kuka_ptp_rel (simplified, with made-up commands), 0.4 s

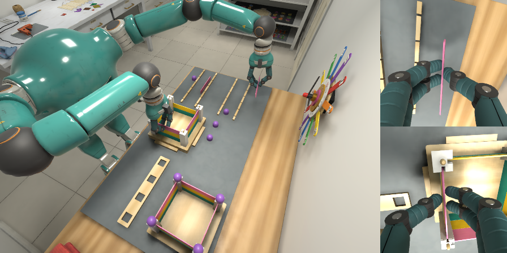R joints 131 46 -80 102 107 -83 -10, 456 17 105, 0 10 -99, -7 99 10, 4, tips 0 -10 145, 12 10 147, -12 11 146. L joints 128 73 -101 58 -73 79 22, 670 418 98, 16 3 -99, 97 19 16, 0, tips 0 6 145, 12 -8 146, -12 -8 146. Torso joints 344. Camera 774 -295 651, -34 51 -79, 85 52 -3

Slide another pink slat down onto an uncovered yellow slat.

R: PTP_REL {A1 3.56, A2 1.61, A3 2.25, A4 -2.00, A5 4.45, A6 -4.71, A7 -1.71}
R: GRIP(39.3)
R: SET_thumb({thumb_x 0.0, thumb_y -15.0, thumb_z 0.0})
R: SET_index({index_x 0.0, index_y 15.6, index_z -0.1})
R: SET_middle({middle_x 0.0, middle_y 13.8, middle_z -0.1})
L: PTP_REL {A1 8.70, A2 5.01, A3 -1.96, A4 20.00, A5 0.66, A6 4.28, A7 13.67}
